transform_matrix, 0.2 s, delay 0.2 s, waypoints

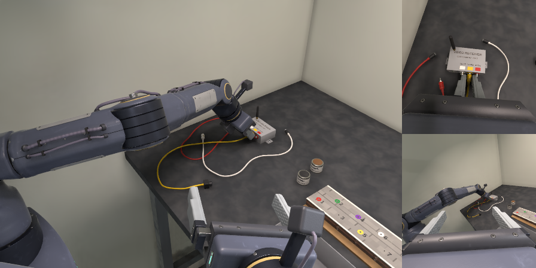R 394 -198 335, 37 91 -18, 88 -40 -25, 110. L 755 235 28, 55 3 -83, 7 -100 1, 14. Camera 184 -469 706, 40 69 -60, 86 -51 -2
right matrix: 0.296 0.882 0.366 0.394 0.066 -0.401 0.914 -0.198 0.953 -0.246 -0.177 0.335; gripper: 0.110
left matrix: 0.830 0.070 0.553 0.755 0.062 -0.998 0.033 0.235 0.554 0.007 -0.833 0.028; gripper: 0.014

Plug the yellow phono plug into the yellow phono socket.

right matrix: 0.295 0.883 0.366 0.394 0.067 -0.401 0.913 -0.198 0.953 -0.245 -0.177 0.335
left matrix: 0.826 0.068 0.559 0.750 0.059 -0.998 0.035 0.236 0.560 0.004 -0.829 0.044; gripper: 0.032
